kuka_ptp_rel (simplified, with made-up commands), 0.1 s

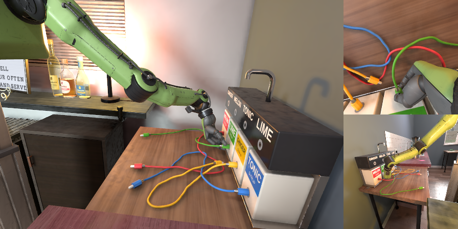R joints 20 41 50 -77 -69, 351 -672 51, -49 -83 -28, 33 12 -94, 4, tips 17 34 124, 15 61 125, 7 45 62, -10 43 56. Torso joints 819. Base. Camera -304 -706 393, 87 35 -34, 39 -92 5

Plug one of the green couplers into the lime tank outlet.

PTP_REL {A1 0.05, A2 0.00, A3 -0.12, A4 0.08, A5 -0.03}
GRIP(3.7)
SET_thumb({thumb_x -0.6, thumb_y -5.7, thumb_z 1.6})
SET_index({index_x -0.8, index_y 5.7, index_z 1.6})
